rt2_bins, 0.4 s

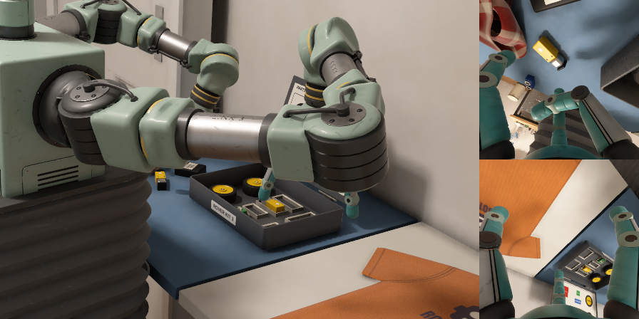R 359 -351 981, 0 0 -100, 0 100 0, 142, tips 0 -82 147, 71 41 147, -71 41 147. L 447 141 845, -35 21 -91, 64 -66 -39, 67, tips 0 -28 102, 63 -36 147, -20 -11 147. Base. Camera -532 -1134 1494, 63 68 -37, 75 -66 6

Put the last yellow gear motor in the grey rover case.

0 128 128 128 128 128 128 0 128 128 128 128 128 128 128 128 128 127 130 100 129 127 125 134 128 128 128 128 128 128 128 128 128 128 128 128
